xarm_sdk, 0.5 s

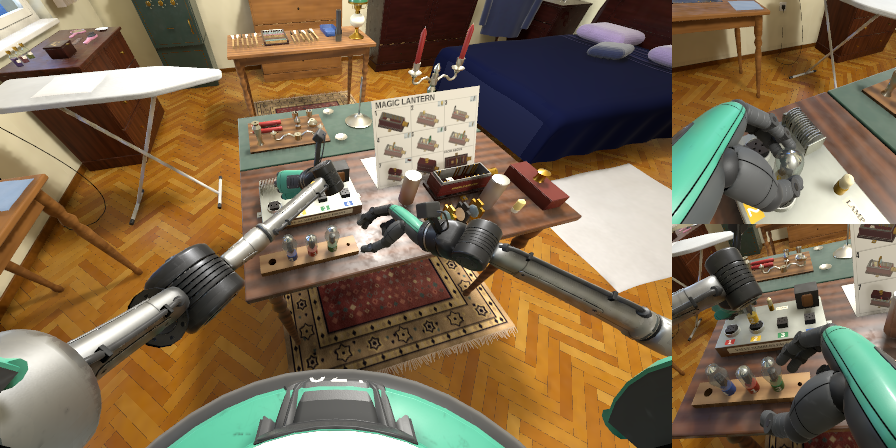R 403 -66 205, 1 74 -67, 100 -2 -1, 52, tips 15 13 124, 24 80 125, 6 80 125, -10 40 66, -21 39 60. L 648 125 143, 67 2 -74, 2 -100 0, 26, tips 15 -26 124, 24 -66 125, 6 -67 125, -10 -43 56, -22 -42 51. Base. Head 0 50. Camera 88 0 639, 62 0 -78, 0 -100 0
right.set_servo_cartesian([403.0, -65.5, 205.4, -179.0, -47.7, 87.9])
right.set_gripper_position(459)
right.move_thumb(15.2, 13.4, 124.4)
right.move_index(23.6, 80.3, 125.4)
right.move_middle(5.9, 80.3, 125.4)
right.move_ring(-9.9, 40.2, 66.1)
right.move_little(-21.5, 39.3, 59.6)
left.set_servo_cartesian([647.9, 124.5, 143.2, -179.9, -42.2, 1.2])
left.set_gripper_position(228)
left.move_thumb(15.2, -25.6, 124.3)
left.move_index(23.9, -65.9, 125.4)
left.move_middle(5.7, -66.8, 125.2)
left.move_ring(-10.1, -42.8, 56.0)
left.move_little(-21.8, -41.8, 51.1)
base.move(0.0, 0.0, 0.0)
head.move(-0.1, 49.9)

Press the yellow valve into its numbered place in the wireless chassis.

right.set_servo_cartesian([403.3, -65.6, 205.9, -179.1, -47.8, 87.9])
right.set_gripper_position(462)
right.move_thumb(15.3, 13.2, 124.4)
right.move_index(23.6, 79.9, 125.4)
right.move_ring(-10.0, 40.2, 65.7)
right.move_little(-21.0, 39.6, 58.9)
left.set_servo_cartesian([647.6, 124.5, 133.2, -179.9, -42.1, 1.2])
left.set_gripper_position(99)
left.move_thumb(16.0, -36.3, 122.1)
left.move_index(23.6, -61.5, 124.3)
left.move_middle(5.6, -61.1, 123.3)
left.move_ring(-10.2, -42.5, 55.9)
left.move_little(-21.1, -41.0, 51.8)
base.move(0.1, 0.0, 0.0)
